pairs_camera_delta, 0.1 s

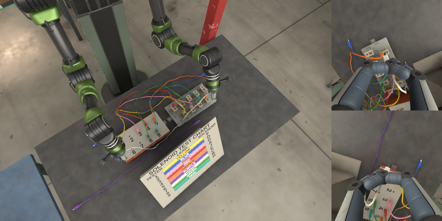R -227 212 975, -17 52 83, -89 -45 10, 0, tips 0 -14 146, 12 -21 98, -12 7 142. L 237 -95 1098, 18 27 94, 9 95 -29, 0, tips 0 14 146, 12 22 98, -12 -6 143. Base. Camera 1979, 1 -38 -93

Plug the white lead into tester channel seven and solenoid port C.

R: position x=+33 y=-39 z=-11 rotation rx=+7.1 ry=+8.5 rz=-5.5 thumb thumb_x=+0 thumb_y=+13 thumb_z=-5 index index_x=+0 index_y=+0 index_z=+0 middle middle_x=+0 middle_y=-16 middle_z=-9 | L: position x=-39 y=-22 z=-17 rotation rx=-7.0 ry=-8.5 rz=+4.4 grip=+1 thumb thumb_x=+0 thumb_y=-11 thumb_z=-4 index index_x=+0 index_y=+0 index_z=-1 middle middle_x=+0 middle_y=+17 middle_z=-10
